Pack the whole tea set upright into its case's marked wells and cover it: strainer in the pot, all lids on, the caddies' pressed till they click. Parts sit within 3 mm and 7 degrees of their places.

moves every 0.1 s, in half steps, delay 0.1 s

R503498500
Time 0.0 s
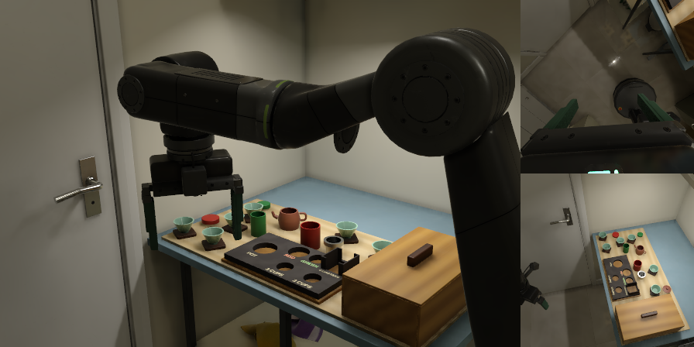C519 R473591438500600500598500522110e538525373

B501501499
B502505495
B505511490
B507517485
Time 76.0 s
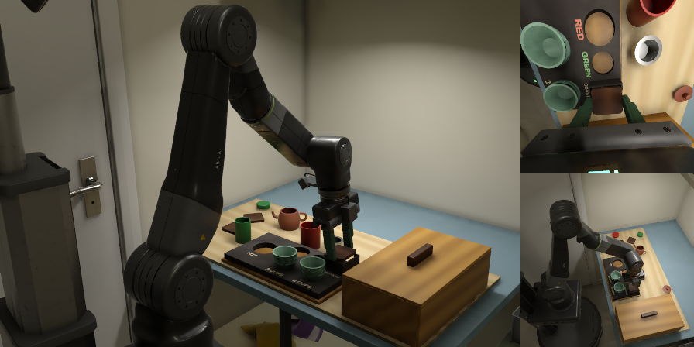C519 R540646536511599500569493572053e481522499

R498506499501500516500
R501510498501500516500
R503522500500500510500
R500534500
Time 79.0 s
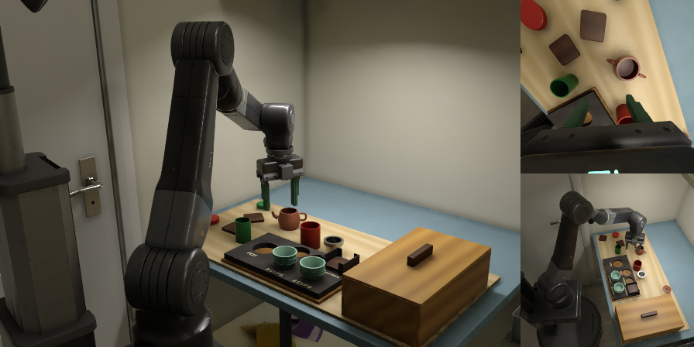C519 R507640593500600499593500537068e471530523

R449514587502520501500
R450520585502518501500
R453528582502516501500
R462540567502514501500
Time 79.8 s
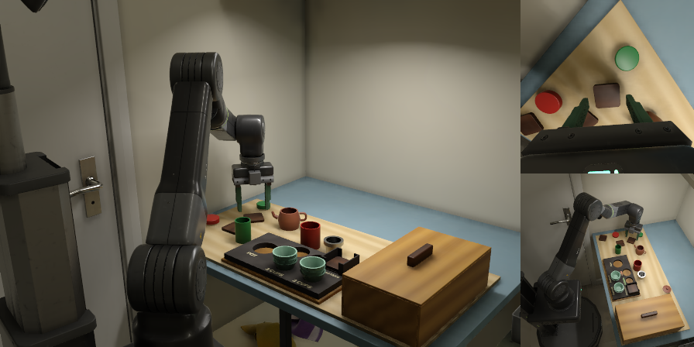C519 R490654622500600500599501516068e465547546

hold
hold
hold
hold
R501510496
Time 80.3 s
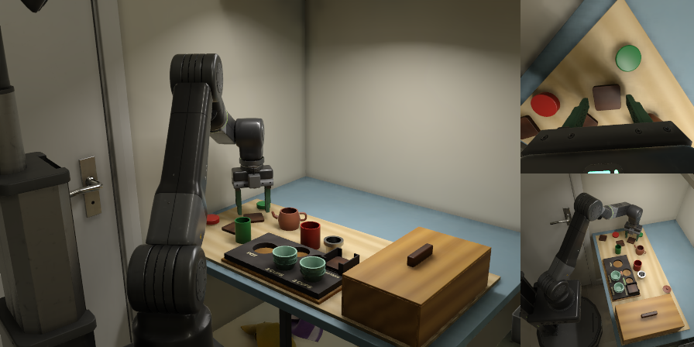C519 R490655622500600500599500516068e465548547

R501520496500498500500
R500518497
R500510497500500500480
R500504497
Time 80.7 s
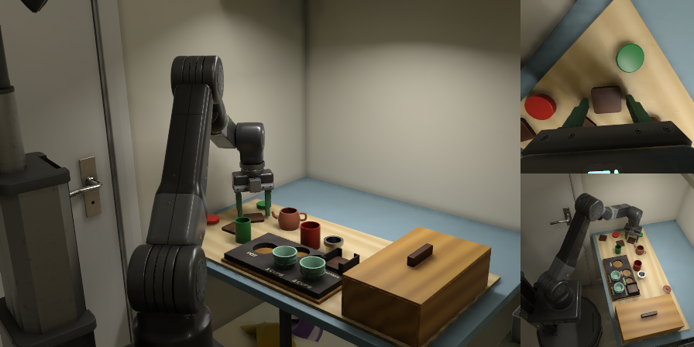C519 R491659621500600500598500517068e465549548

R500502497
hold
hold
hold
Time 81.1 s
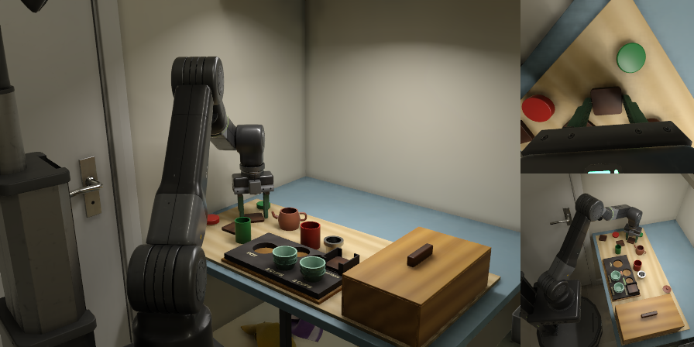C519 R490660621500600500599500517054e465549549

hold
R500498497500500500493
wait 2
R500480497502500501504
R501460496
R506436485500498500500
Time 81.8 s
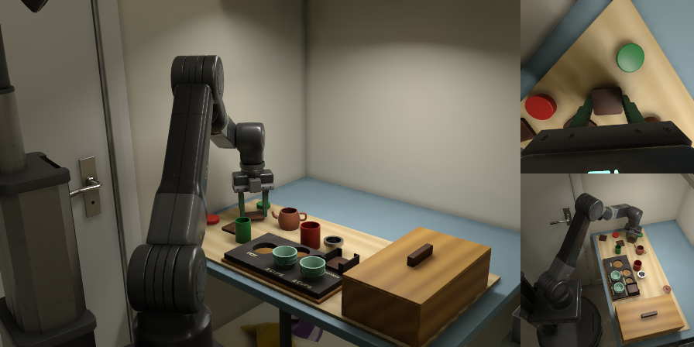C519 R491657621500600500599500517053e465548548

R516420469498494499500
R529422449498488499500
R536434432498486499500
R545450421500484497500
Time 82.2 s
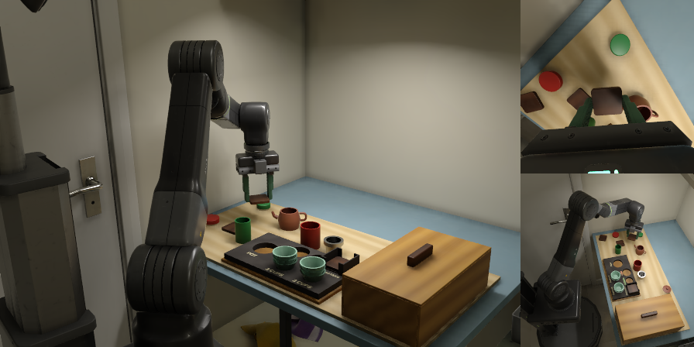C519 R495641613500600500597500523053e466540539

R548464413498482496500
R550476410498482496500
R550482407498482496500
R550488407498480496500
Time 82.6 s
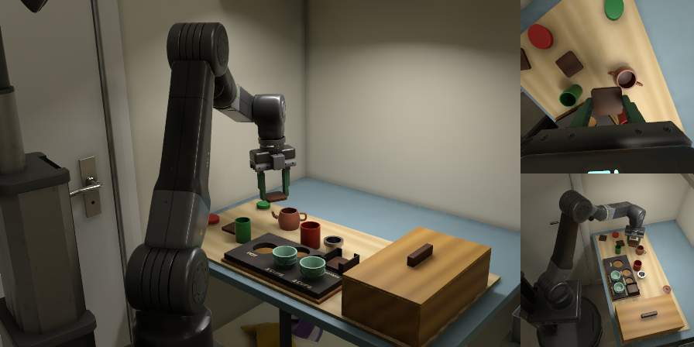C519 R506634595503600499593498536053e469531525

R550492407498480496500
R552496409497482498500
R552498409498482496500
R550500407498480496500
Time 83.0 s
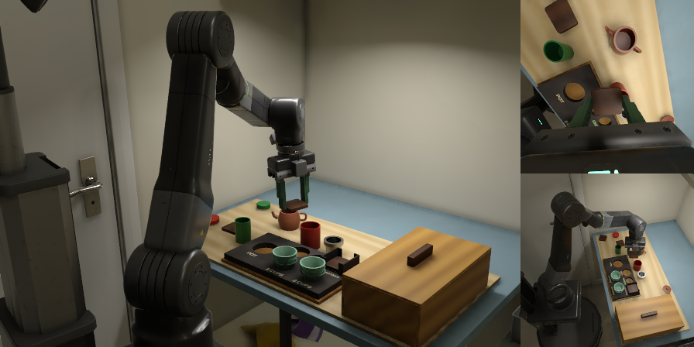C519 R518633575505600499587496550053e471525512

R550500407498480496500
R552504409500482497500
R550506407500482497500
R550510407499482494500
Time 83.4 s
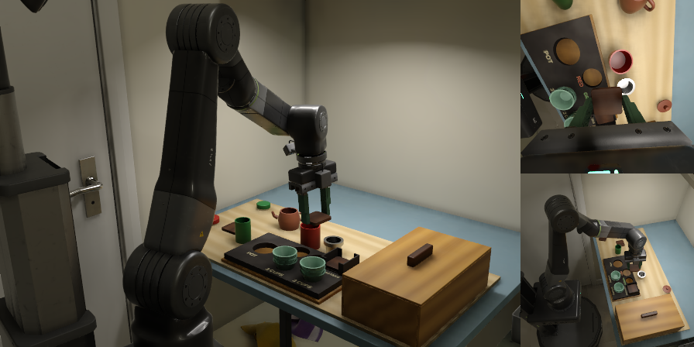C519 R530634555507600500578495562053e474521502

R549516412499482494500
R539524429498484496500
R527532451498490496500
R515532474500496497500
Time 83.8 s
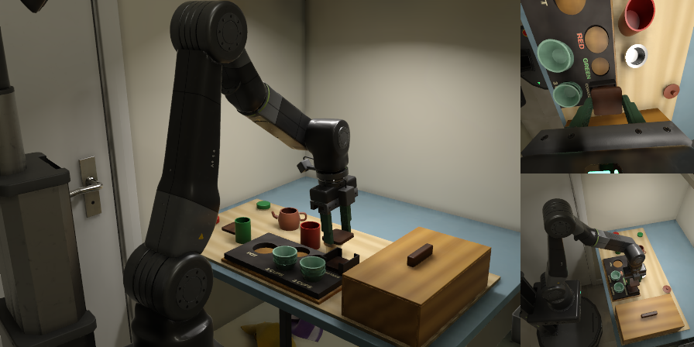C519 R540639538510599500570493571053e476520496

R504528491
R498516499
hold
hold
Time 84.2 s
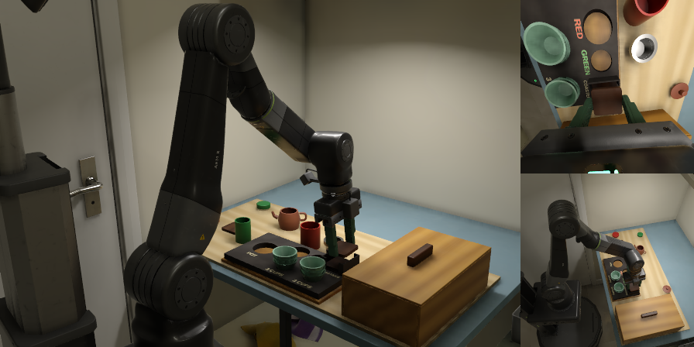C519 R541644536511599500569492572053e479521498

hold
R499508502500498500500
R497516500
R493512500
R490506500
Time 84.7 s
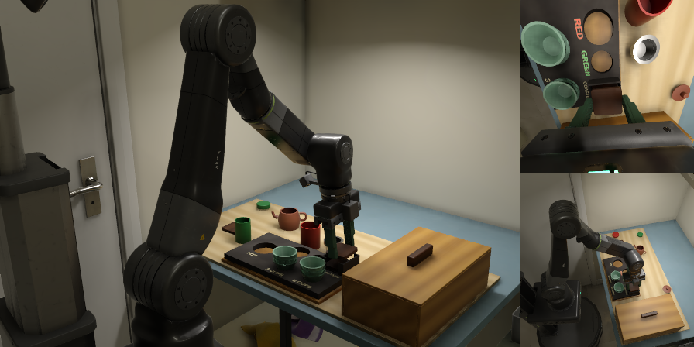C519 R541646536511599500568492573053e480522499

R493504500499500504500
R497504498500500510500
R498506499501500516500
R500508500501500516500
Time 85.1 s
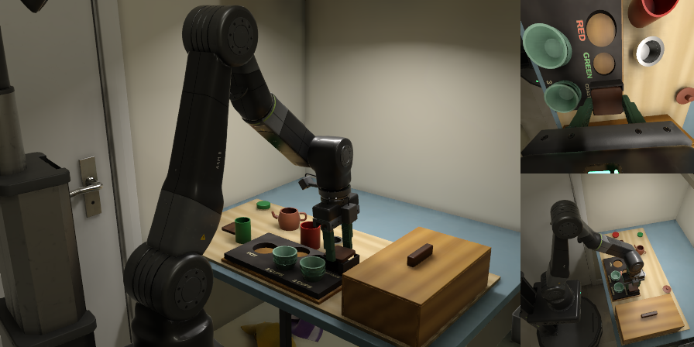C519 R540647536507600500569495573053e481522500

R501514498
R501520498500500503500
R500518500
R500510500500500500510
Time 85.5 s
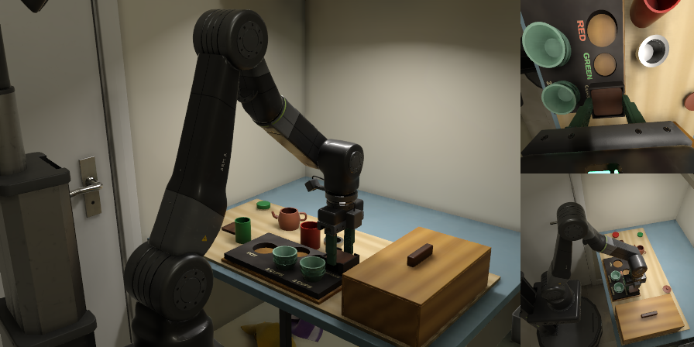C519 R540650536500600500569500573053e486524502

R498504499500500500508
hold
hold
hold
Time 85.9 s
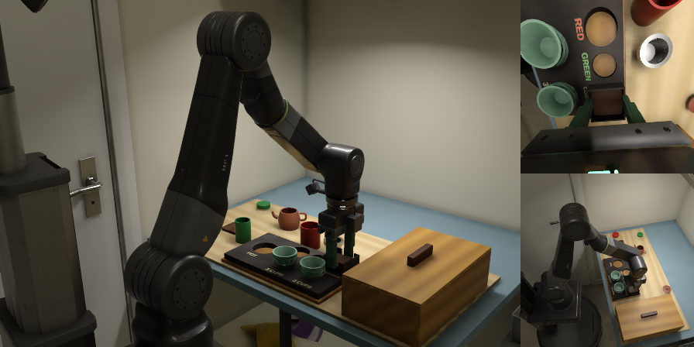C519 R540652536500600500569500573061e486525503

hold
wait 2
R498480499
R497460500500500500507
R490444510
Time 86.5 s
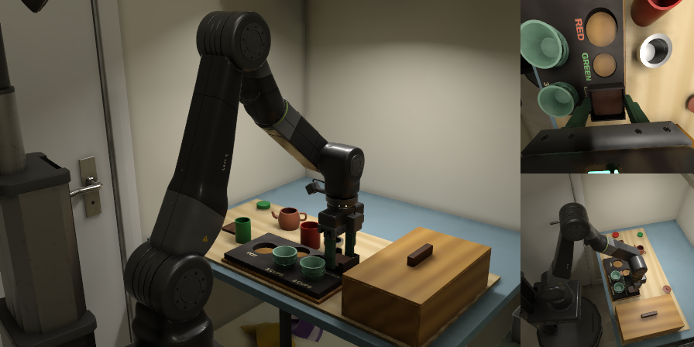C519 R540649536499600500569500573061e484524501

R477438523
R456458545
R439484567500498500500
R430496580
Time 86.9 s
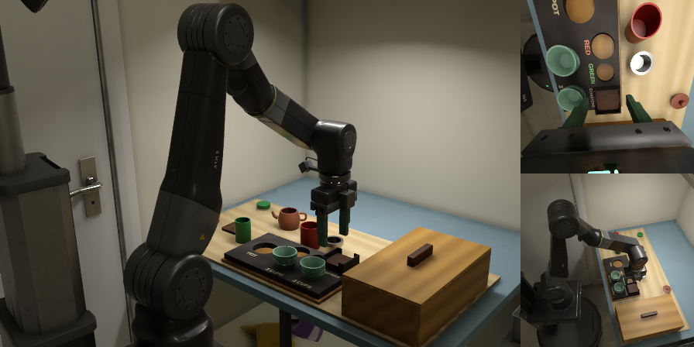C519 R535639542500600500569500573068e478521498

R426498582
R424500580
R427500580
R427500583502498501500
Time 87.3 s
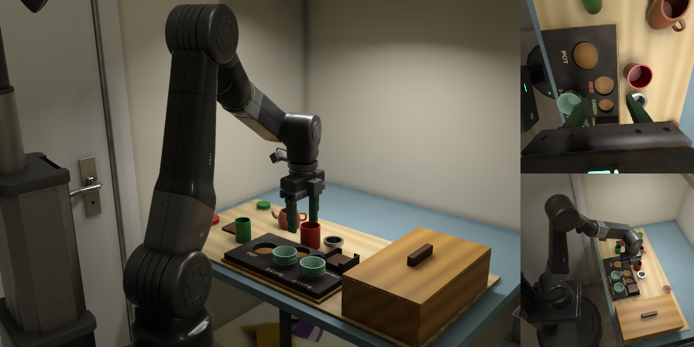C519 R516639561500600500568500573068e471522506

R426500582
R426500582
R426500582
R426500582500498500500
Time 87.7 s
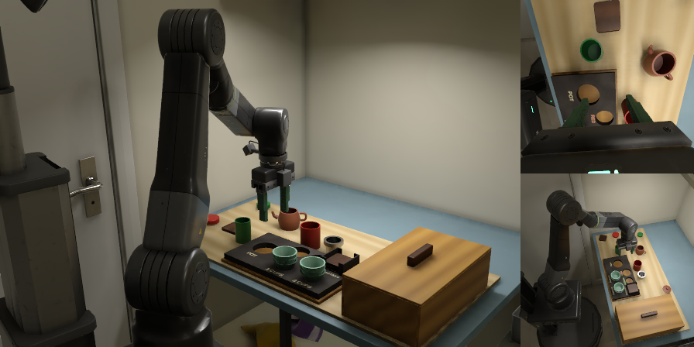C519 R502639577500600500567500574068e467524512

R427502580
R430512580
R434528573
R449552554
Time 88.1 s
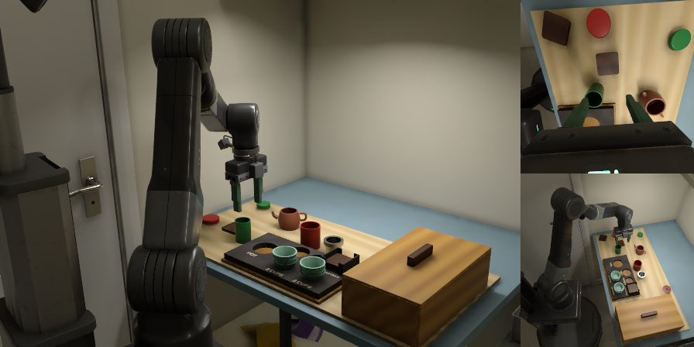C519 R486640595501600499567500575068e461529523

R466568535
R485558516
R498538503502498501500
R501518496
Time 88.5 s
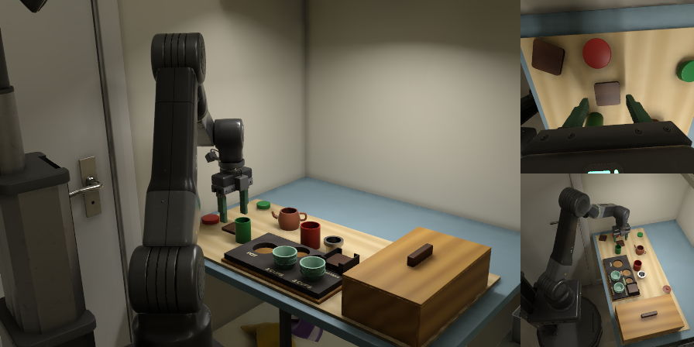C519 R477653605500600499567500574068e458536535

hold
hold
hold
R501510498
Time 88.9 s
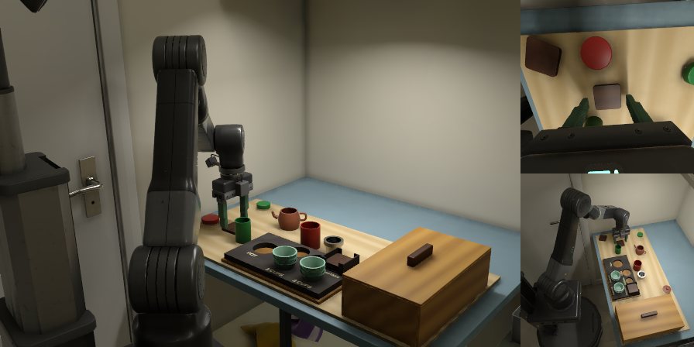C519 R477655604500600500566500575068e458537536

R501522498
R500520497500502500500
R500510497501502498480
hold
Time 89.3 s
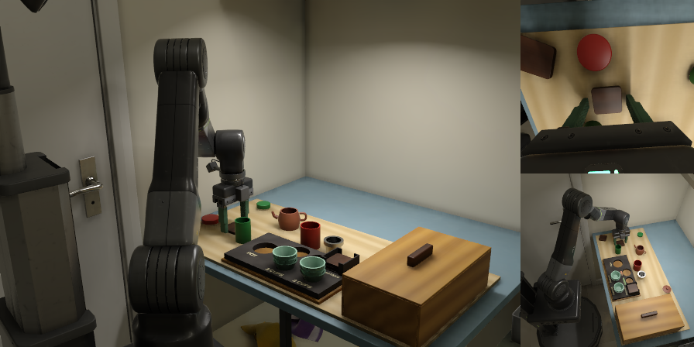C519 R477659604500600500567500574068e458539538

R500500497
hold
hold
hold
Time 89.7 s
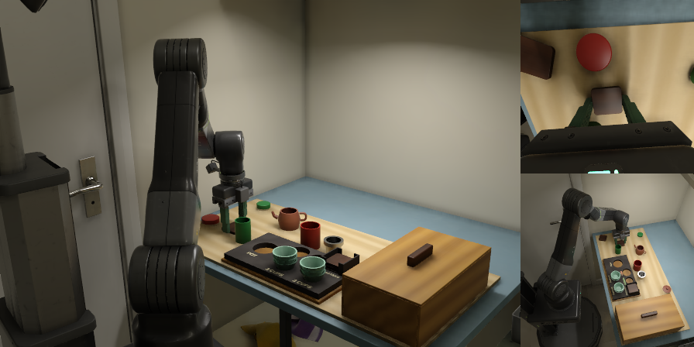C519 R477659604501600500567500574053e458539538

hold
R500500497502500501493
hold
hold
R500482497500500500504
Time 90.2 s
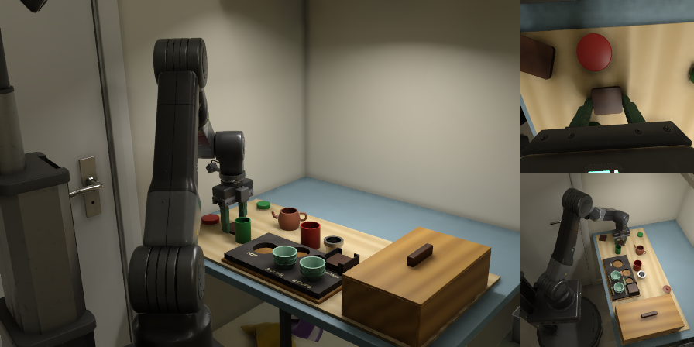C519 R477659604500600500567500575053e458539538

R500460497
R502430497
R507410490
R518404479498500499500
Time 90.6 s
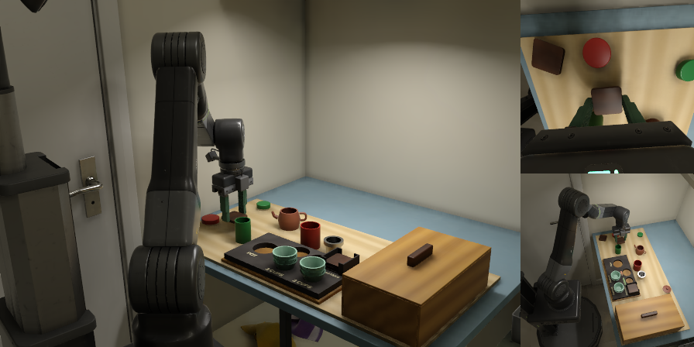C519 R478648604500600501567499575053e458535533

R531414463500500497500
R547444445500500497500
R560474430500502497500
R568492424500502497500
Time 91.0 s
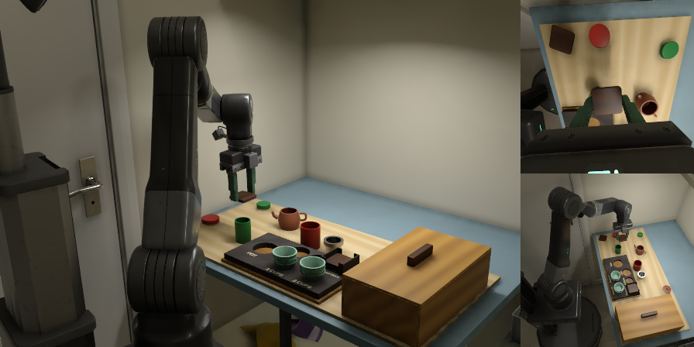C519 R486633595502600500567499574053e460527520

R570498420501502496500
R572498419499502494500
R572498419
R572500419500500497500
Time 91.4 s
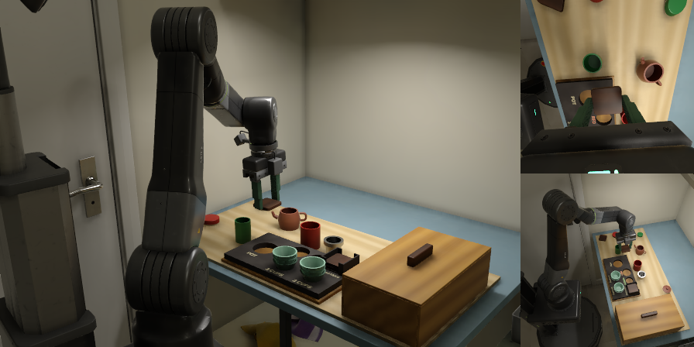C519 R504633575504600501568497573053e466522507

R572500419499500494500
R572498419499502494500
R570498420
R569498419500502497500
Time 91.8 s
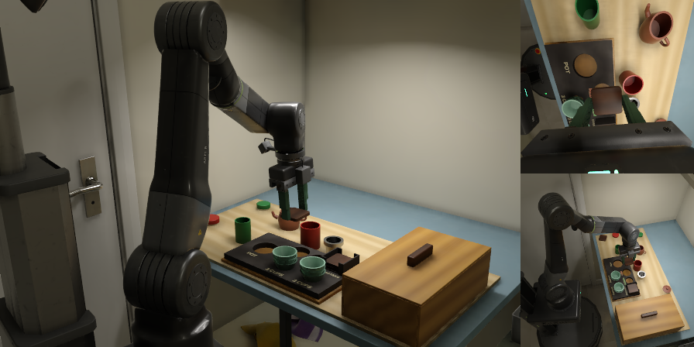C519 R518633560506600501568495573053e468520501

R570500420499502494500
R570502420
R568508424498500496500
R553528440498500496500
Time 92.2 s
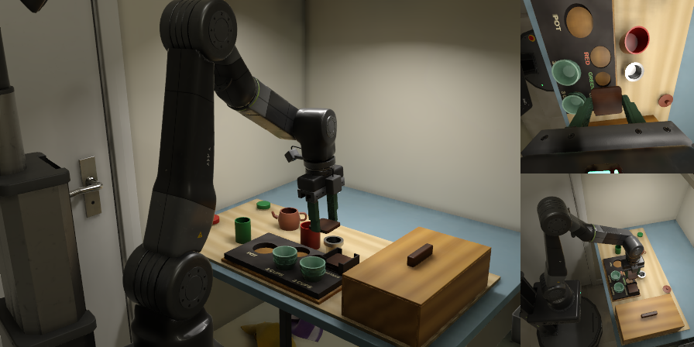C519 R536634541509600501569493572053e474519494

R535546461499500494500
R516544482
R502532494
R498516499
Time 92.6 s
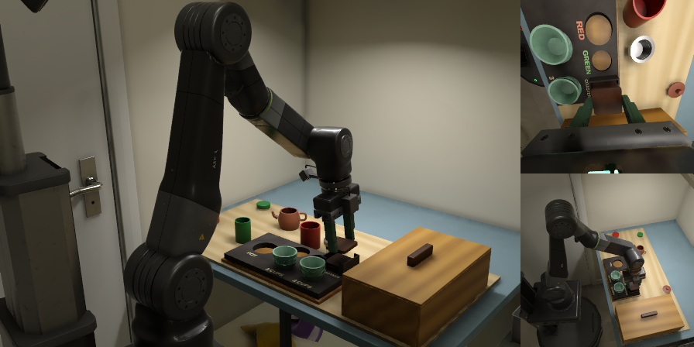C519 R541642536511599500568492572053e478521496

hold
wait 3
R500500500
hold
hold
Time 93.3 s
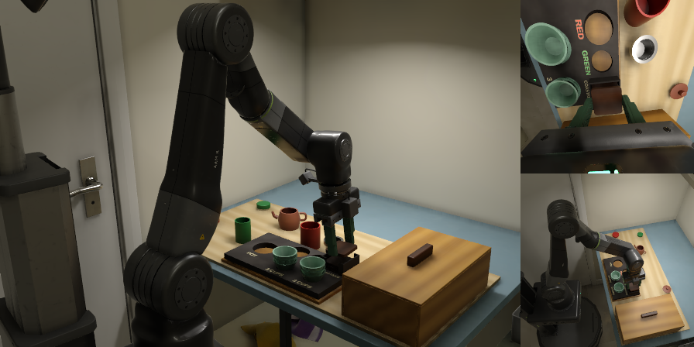C519 R541643536511599500568492572053e479521498

hold
R498508499
R497514500500502500500
R494512501
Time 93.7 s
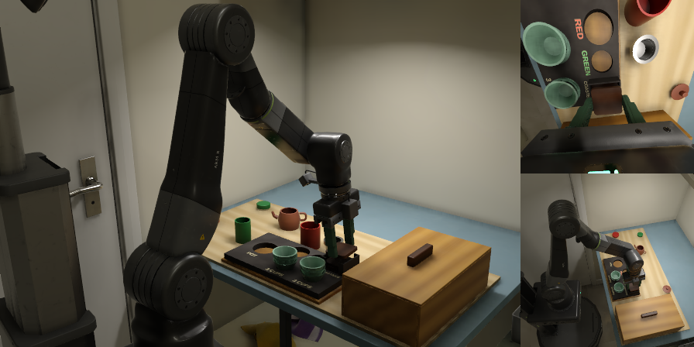C519 R541645536511599500569492572053e480522498

R491506498502500501500
R491504498501500506500
R496504499500500510500
R500506500499500514500
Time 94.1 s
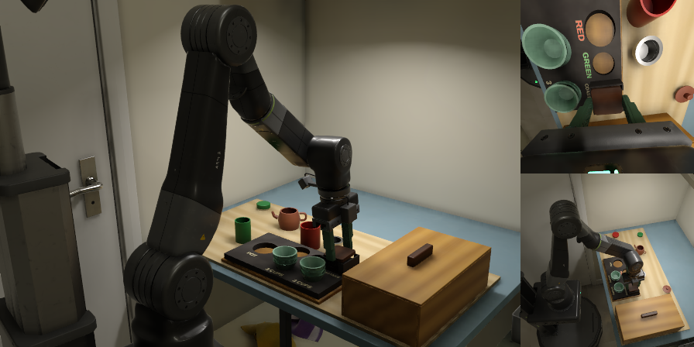C519 R540646536509600500569494572053e480522499

R500508500501500516500
R502510501500500510500
R500514500500500503510
R498510499500500500508
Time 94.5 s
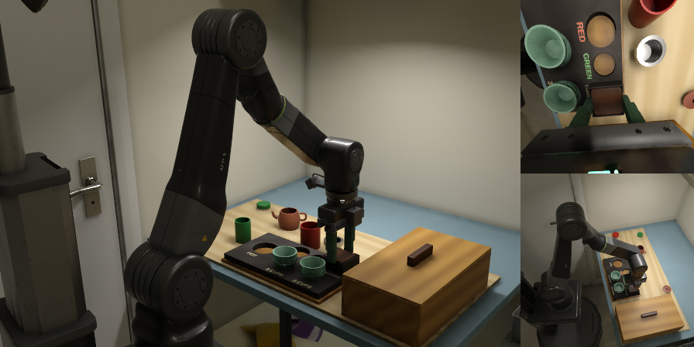C519 R540649536500600500569500572053e485524501

hold
hold
hold
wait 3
R500482500
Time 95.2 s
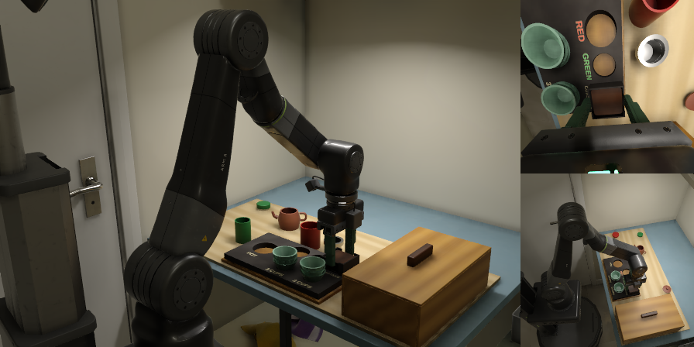C519 R540650536500600500569500572061e485524502

R497464500500500500507
R485448506500502500500
R470442517502504501500
R446458535502506501500
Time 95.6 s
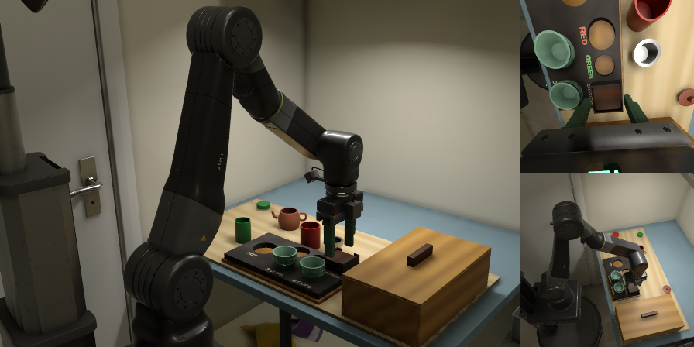C519 R539643537500600500570500572061e481522499

R424480550500510500500
R414492558500510500500
R412498556502510501500
R412500556503510502500
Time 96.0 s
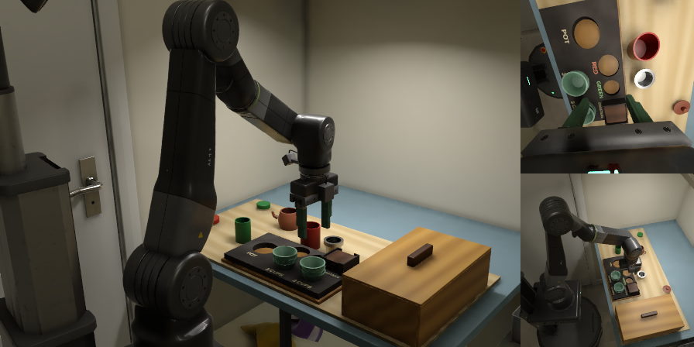C519 R524637547500600500574500567068e472520497

R411502558502510504500
R411502558500512503500
R413504559502512501500
R414504558503510502500
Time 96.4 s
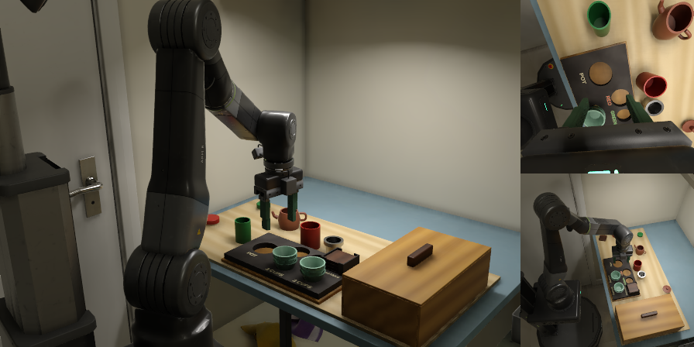C519 R504637559499600501580500561068e466519499

R412504556503510502500
R413506559502510501500
R413508559502510501500
R413510559503510502500
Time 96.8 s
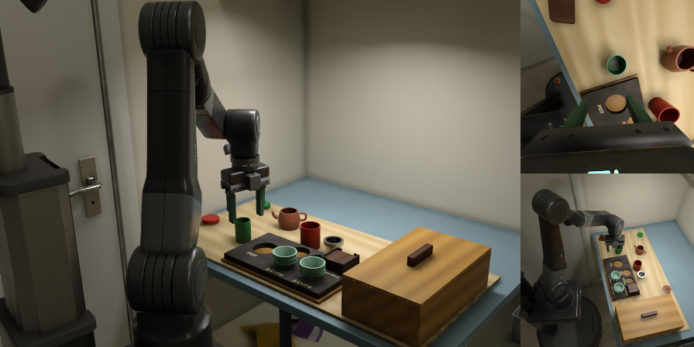C519 R485638572499600502584500554068e460521504

R414510558503512502500
R414512558503512502500
R415516559503510502500
R417522557502510501500
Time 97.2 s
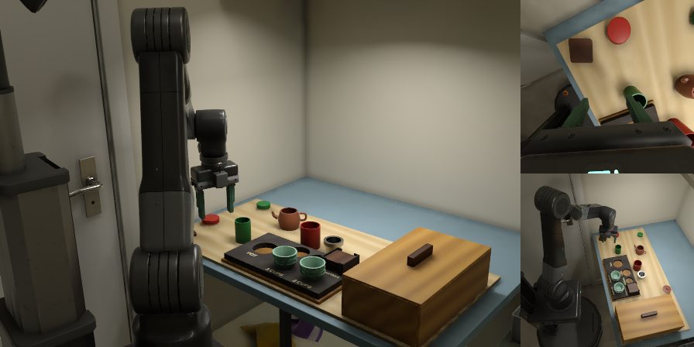C519 R465641585499600504589499547068e453523512

R419530554502510501500
R433540545502508501500
R453550532502506501500
R475546516
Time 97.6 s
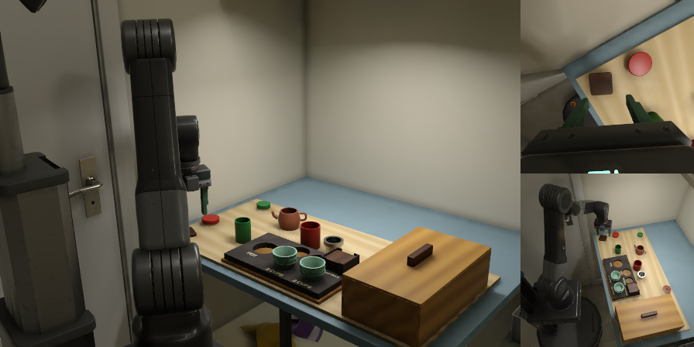C519 R447647596499600504592499540068e445529523

R492532504
R501516498
hold
hold
